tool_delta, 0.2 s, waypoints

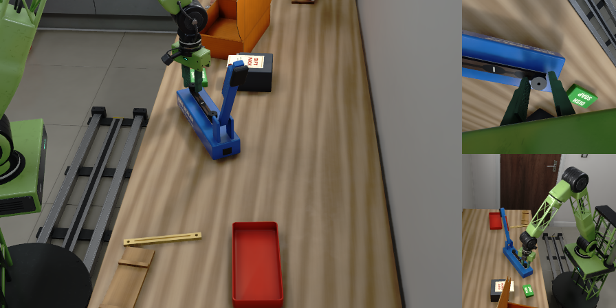R -129 1013 1582, 0 100 0, -77 0 64, 34. Base. Camera 1088, -1 62 78, 100 2 0

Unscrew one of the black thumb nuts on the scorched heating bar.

R500500500500500534500 B500500500
